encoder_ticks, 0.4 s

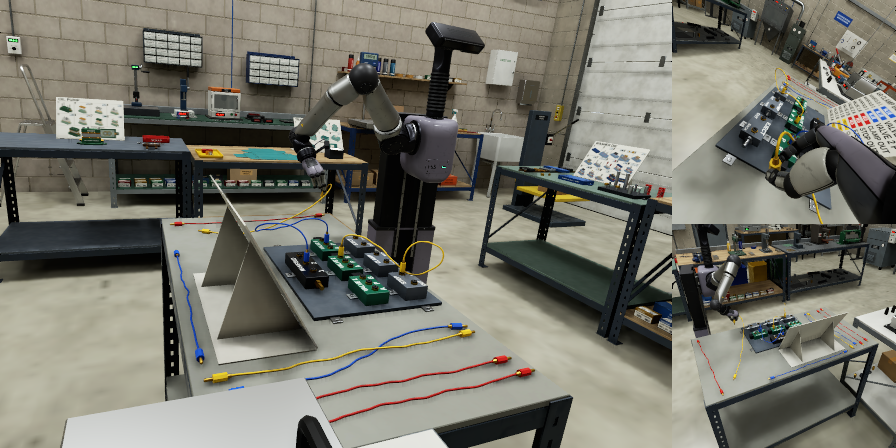R joints 142 31 -90 123 -111 85 41, 150 -411 167, 0 35 -94, 100 0 -1, 3, tips 13 28 104, 13 50 105, 6 38 53, -9 36 46. Torso joints 826. Base. Camera 1590 -775 503, -92 27 -29, 25 96 8
3667,2401,1023,3447,791,3017,2518,3,13,28,104,13,50,105,6,38,53,-9,36,46,826,0,0,2048

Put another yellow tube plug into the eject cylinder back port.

3571,2296,1313,3348,629,3061,2592,0,14,40,100,15,36,100,6,38,52,-9,36,46,826,0,0,2048
